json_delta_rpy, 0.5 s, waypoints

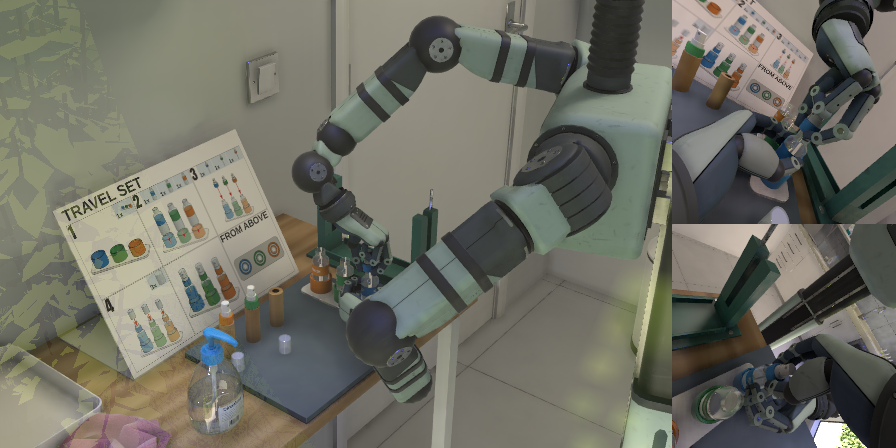R 407 13 107, 0 -1 -100, -100 -10 0, 15, tips 13 23 104, 20 52 105, 5 50 105, -8 37 47. L 406 15 68, 4 -100 -6, -100 -4 1, 24, tips 12 -22 104, 20 -59 105, 5 -59 105, -8 -36 47. Base. Camera -63 1332 953, 33 -81 -48, -93 -37 0

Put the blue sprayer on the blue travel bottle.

{"right": {"position": {"x": -0.7, "y": 0.0, "z": 1.2}, "grip": 0.01, "thumb": {"thumb_x": 3.5, "thumb_y": 13.0, "thumb_z": -3.0}, "index": {"index_x": -2.0, "index_y": -11.8, "index_z": -3.8}, "middle": {"middle_x": 0.0, "middle_y": -0.9, "middle_z": 0.2}, "ring": {"ring_x": 0.0, "ring_y": 0.0, "ring_z": -0.1}}, "left": {"position": {"x": 0.2, "y": 0.0, "z": 0.1}, "grip": 0.12, "thumb": {"thumb_x": 4.6, "thumb_y": -36.8, "thumb_z": -18.9}, "index": {"index_x": -2.2, "index_y": 20.4, "index_z": -7.0}, "middle": {"middle_x": -1.3, "middle_y": 19.6, "middle_z": -8.3}, "ring": {"ring_x": 0.0, "ring_y": 0.0, "ring_z": -0.1}}, "base": {"forward": 0.1, "left": -0.1, "turn_left": 0.0}}
